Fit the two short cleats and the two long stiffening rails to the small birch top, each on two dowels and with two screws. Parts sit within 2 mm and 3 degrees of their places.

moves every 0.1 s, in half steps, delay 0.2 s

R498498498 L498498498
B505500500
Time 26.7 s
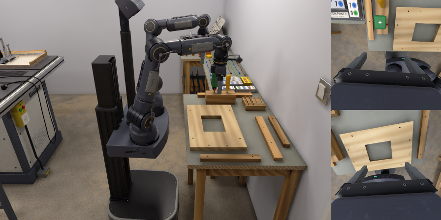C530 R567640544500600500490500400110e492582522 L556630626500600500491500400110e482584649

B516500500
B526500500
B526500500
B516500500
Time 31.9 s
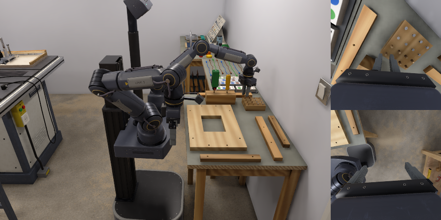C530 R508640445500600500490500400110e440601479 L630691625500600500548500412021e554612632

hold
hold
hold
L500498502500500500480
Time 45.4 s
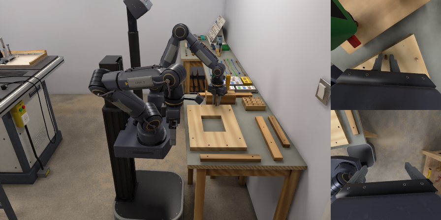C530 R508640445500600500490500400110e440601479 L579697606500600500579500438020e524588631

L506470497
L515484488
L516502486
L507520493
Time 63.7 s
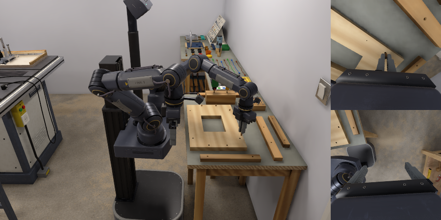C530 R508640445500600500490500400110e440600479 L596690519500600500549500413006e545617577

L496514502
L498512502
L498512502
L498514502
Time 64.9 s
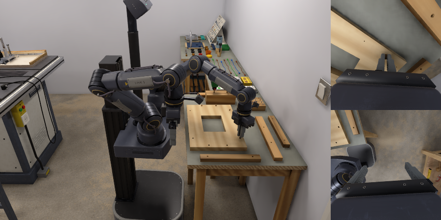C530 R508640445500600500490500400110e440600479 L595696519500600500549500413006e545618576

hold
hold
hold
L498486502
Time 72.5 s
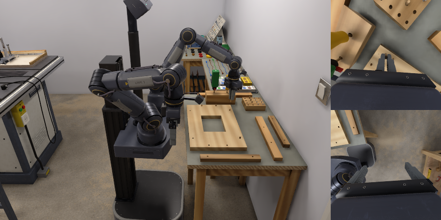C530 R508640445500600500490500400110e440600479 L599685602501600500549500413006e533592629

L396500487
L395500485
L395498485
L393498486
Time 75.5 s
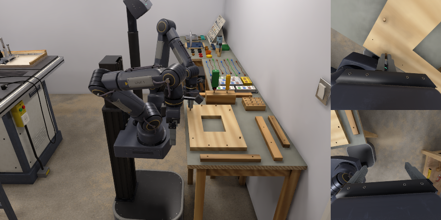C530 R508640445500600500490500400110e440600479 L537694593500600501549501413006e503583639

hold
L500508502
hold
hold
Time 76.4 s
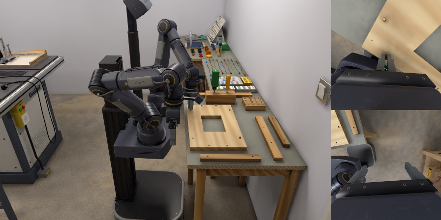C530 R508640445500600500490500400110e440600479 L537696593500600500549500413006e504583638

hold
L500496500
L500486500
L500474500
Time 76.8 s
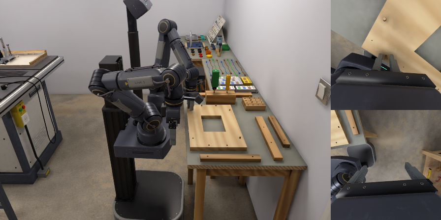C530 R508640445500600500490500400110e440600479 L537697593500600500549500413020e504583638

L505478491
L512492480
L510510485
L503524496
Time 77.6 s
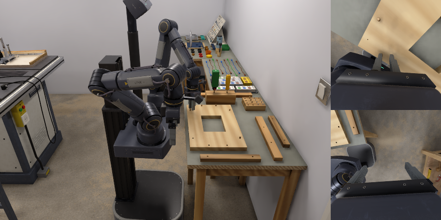C530 R508640445500600500490500400110e440600479 L539695590500600500549500413021e506583636

L498536502
L502500502500500500500
hold
R500496502
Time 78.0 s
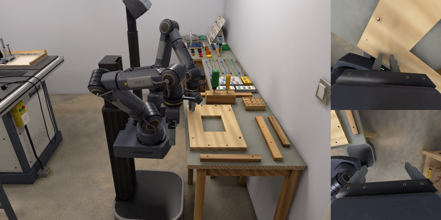C530 R507640445500600500490500400110e440600479 L539696590500600501549501413021e508583635

hold
hold
L498486502
L502474504
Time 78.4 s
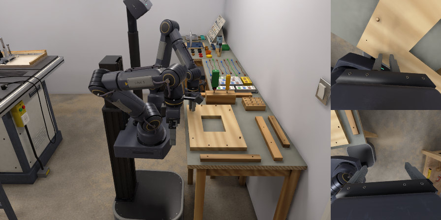C530 R508640445500600500490500400110e440601479 L540696590499600501549501413020e507583635

L521472507
L546480510
L573490515
L589494519
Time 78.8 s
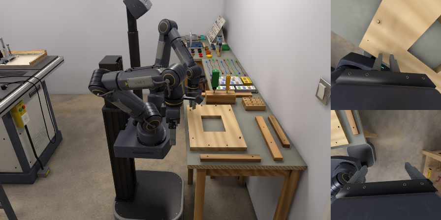C530 R508640445500600500490500400110e440600479 L541692591500600501549501413020e505583637

L602496521
L604498523
L604500523
L602500523
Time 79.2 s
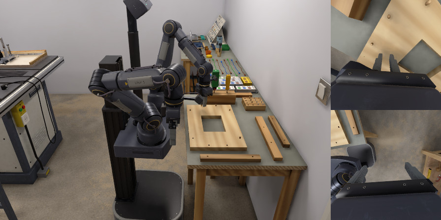C530 R508640445500600500490500400110e440600479 L559690594499600501549501413020e513584634

L602498521
L602498521
L604498523
L604498523498500498500
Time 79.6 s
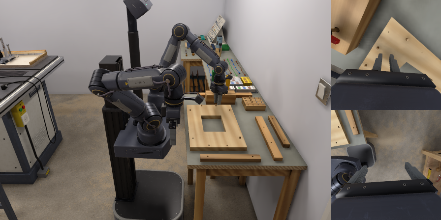C530 R508640445500600500490500400110e440600479 L582690599499600501549501413020e526589631

L600498521
L600498521
L602498521
L602498521
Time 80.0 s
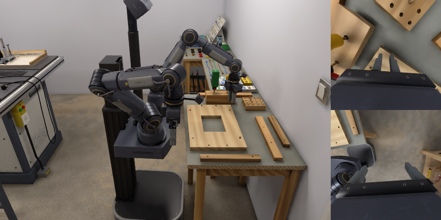C530 R508640445500600500490500400110e440600479 L605690604499600500549500413020e539596628

L595498520
L587498517
L566498514
L544498510
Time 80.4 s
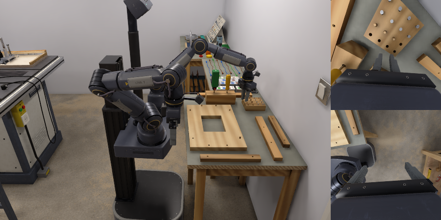C530 R508640445500600500490500400110e440601479 L624690607499600500548500413020e553609625

L521496507
hold
L500498500
hold
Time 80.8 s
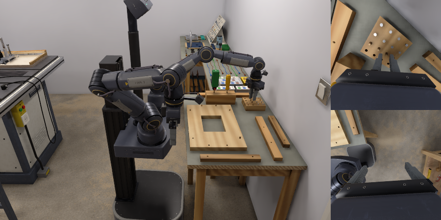C530 R508640445500600500490500400110e440601479 L637690610499600500548500412020e561619622

hold
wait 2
L498496502
L496496502
hold
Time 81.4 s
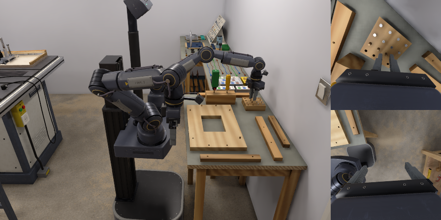C530 R508640445500600500490500400110e440601479 L637690610500600500548500413020e561619622

L498498500
hold
hold
L498512500
L498524498
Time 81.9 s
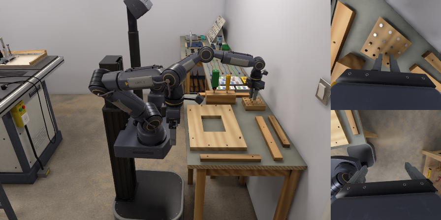C530 R508640445500600500490500400110e440601479 L637690610500600500548500413020e560619622

L498524500
L500518502
L498510502
hold
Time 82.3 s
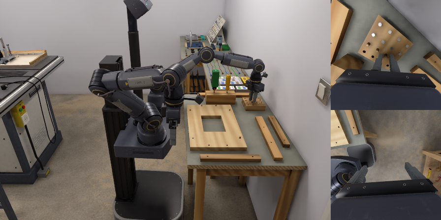C530 R508640445500600500490500400110e440601479 L637693610500600500548500413020e561620622

hold
L498498500500500500480
hold
hold
hold
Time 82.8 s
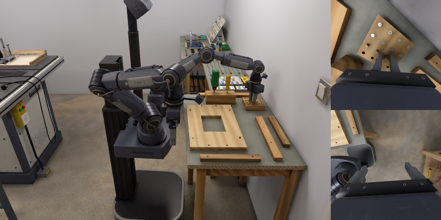C530 R508640445500600500490500400110e440601479 L637695610500600500549500413020e561620622

hold
hold
L498498502
L498488502
L498478502
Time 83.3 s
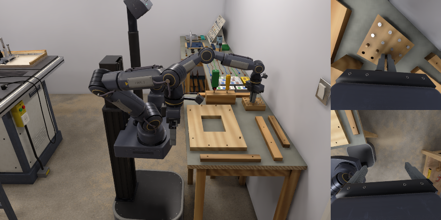C530 R508640445500600500490500400110e440601479 L637695610500600500549500413006e561621622

L498466500
L498460496
L485464478
L472476455
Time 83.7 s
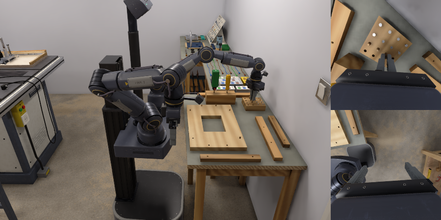C530 R508640445500600500490500400110e440601479 L637690610500600500549500413006e561620622

L457486433500504500500
L449494420500506500500
L446498412500506500500
L446498412500504500500
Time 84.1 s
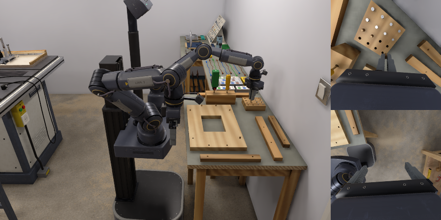C530 R508640445500600500490500400110e440601479 L630685598500600500547500412006e557614619

L446498412498504500500
L446498412498506500500
L446500414500506500500
L446498412500506500500
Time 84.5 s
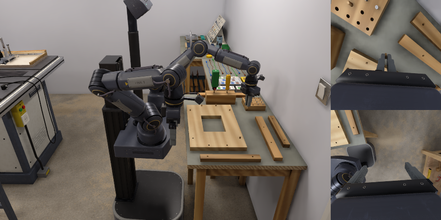C530 R508640445500600500490500400110e440601479 L619685579500600500544500410006e551607612

L444498410
L444498410500504500500e487494463
L446500414500506500500e489498463
L446500414498506500500
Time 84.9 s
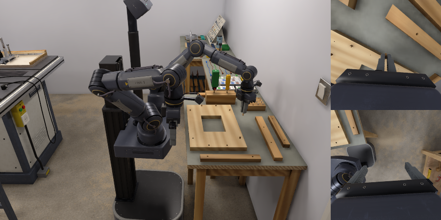C530 R508640445500600500490500400110e440601479 L608685559500600500541500409006e547604603

L446498412498506500500
L446498410500506500500
L446498412500504500500
L446498414498504500500
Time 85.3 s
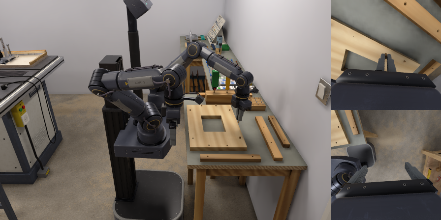C530 R508640445500600500490500400110e440600479 L596685539500600500536500407006e544604594

L446498412498506500500
L446500412500506498500
L449504420500504498500
L454508427498504500500
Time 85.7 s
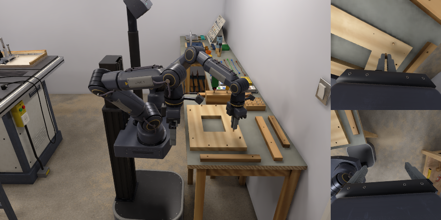C530 R508640445500600500490500400110e440600479 L585685520500600500533500405006e540607582

L467516450
L480520470500502500500
L493512489
hold
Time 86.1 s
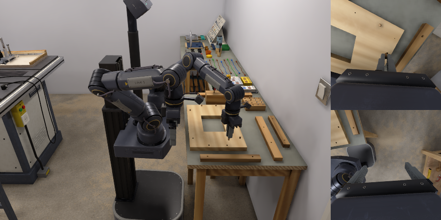C530 R508640445500600500490500400110e440600479 L577688506500600500531500405006e536612572

L498498502
hold
L498500502
L494508503
L492516501
L494516501
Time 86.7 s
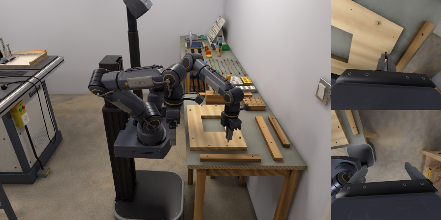C530 R508640445500600500490500400110e440600479 L576689505500600500530500405006e536614570

L498514500
L498512502
L498512502
L498514502
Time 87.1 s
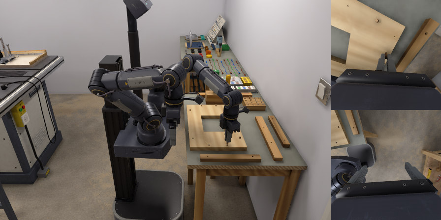C530 R508640445500600500490500400110e440600479 L575693505500600500530500405006e536614570

L498516502
L498516502
hold
hold
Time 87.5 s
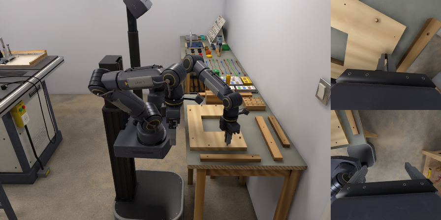C530 R508640445500600500490500400110e440600479 L576695505500600500530500405006e537615569

hold
L496510502500500500514
L496510502
hold
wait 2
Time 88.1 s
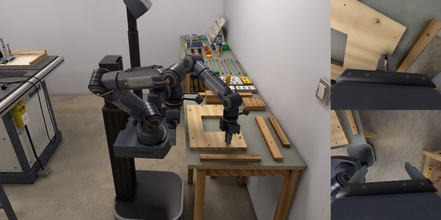C530 R508640445500600500490500400110e440600479 L576696505501600500530499405006e537615569

hold
L498486502
L498470502
L495466509
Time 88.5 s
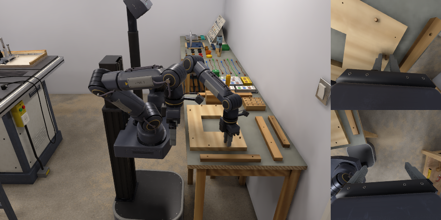C530 R508640445500600500490500400110e440600479 L576697505500600500530500405020e537615569

L491480521
L491500523
L496516515
L499524504
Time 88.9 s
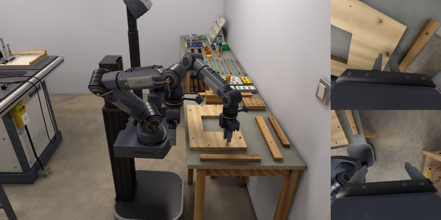C530 R508640445500600500490500400110e440600479 L575692506500600500530500405020e536612571

L500528502
L500538502
L498544502
L499548504
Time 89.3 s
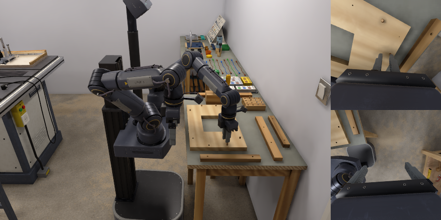C530 R508640445500600500490500400110e440600479 L574694508501600499530499405020e536611572

L499550504
L499550504
hold
hold
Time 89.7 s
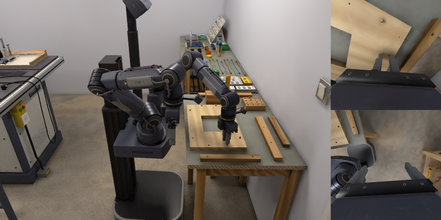C530 R507640445500600500490500400110e440600479 L574696508502600498530497405019e536612572

L499534506
L497518506
L497494506
L500472512
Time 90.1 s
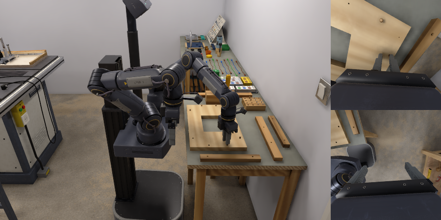C530 R507640445500600500490500400110e440600479 L575696507502600497530497405020e536612572

L514462532
L530472559
L543488579
L552494590
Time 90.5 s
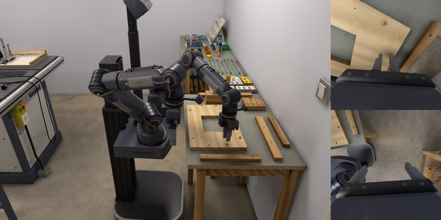C530 R508640445500600500490500400110e440600479 L576692510501600500530499405020e536610574

L552496592
L553498596e524488561
L551498596
L550498592
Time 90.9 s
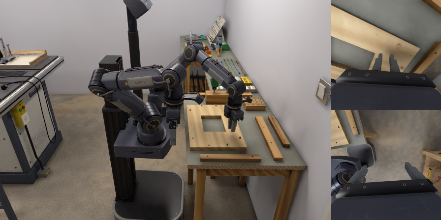C530 R508640445500600500490500400110e440600479 L586690528500600500530499405020e540605586

L550498592
L553498594
L553498594
L553498594
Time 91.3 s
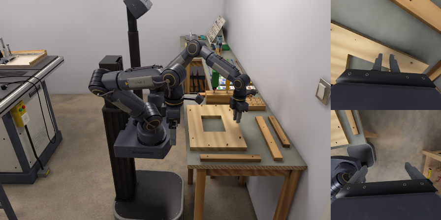C530 R508640445500600500490500400110e440600479 L597690548500600499530499405020e544603599

L553498594
L550498592
L551498594
L552498592
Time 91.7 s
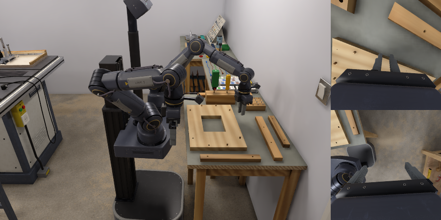C530 R508640445500600500490500400110e440600479 L608690566500600500530499405020e547604609

L553498594
L550500592
L550500592
L550498592
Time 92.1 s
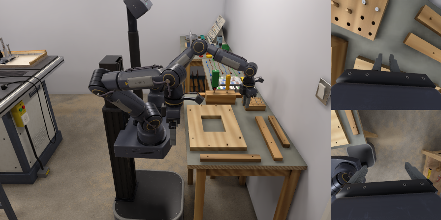C530 R508640445500600500490500400110e440600479 L621690588500600499530499405020e551607617

L550498588
L542498577
L532498560502500500500
L521498540
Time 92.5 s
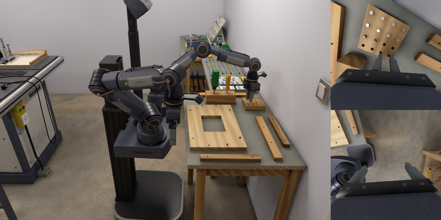C530 R508640445500600500490500400110e440600479 L632690608500600499530499405020e557614624

L511500521500500500500
hold
L498498500
hold
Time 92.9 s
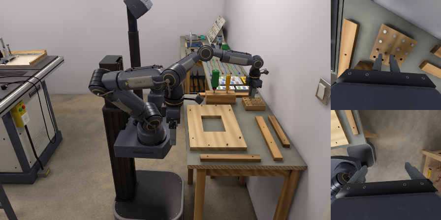C530 R508640445500600500490500400110e440600479 L637690617500600500530500405020e560619627

hold
hold
L498512500
L500524500
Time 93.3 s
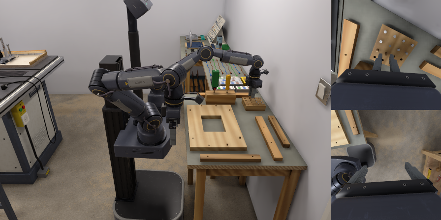C530 R508640445500600500490500400110e440600479 L637690617500600500530500405020e560619627

L500526500
L498518500
L498508502
hold
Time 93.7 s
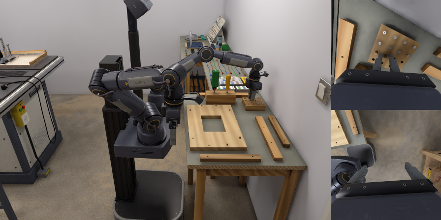C530 R508640445500600500490500400110e440600479 L637694617500600500530500405020e561620627

hold
hold
L498498500500500500480
hold
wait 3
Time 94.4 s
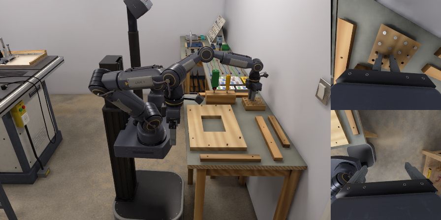C530 R508640445500600500490500400110e440600479 L637695617500600500530500405020e561620627

hold
L498494502
L498484502
L498472500
